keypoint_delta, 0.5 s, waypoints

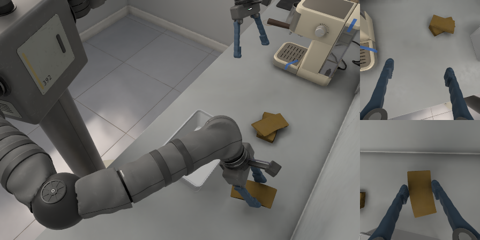R 207 686 292, 48 87 -12, -37 8 -92, 57. L 265 609 816, 27 87 -42, -84 0 -55, 124. Camera 776, 0 79 62, 100 0 0

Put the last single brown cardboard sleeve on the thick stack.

R573506665482483569573476570 L500500500500500500500500500
